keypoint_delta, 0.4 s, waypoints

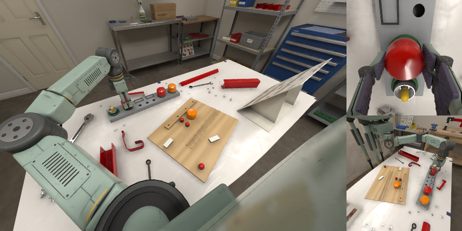R -270 437 504, 0 100 0, 53 0 -85, 55. Base. Head -29 48. Camera 506, 0 74 67, 100 0 0

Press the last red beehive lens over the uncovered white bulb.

R501501499505500492495500508 E500500
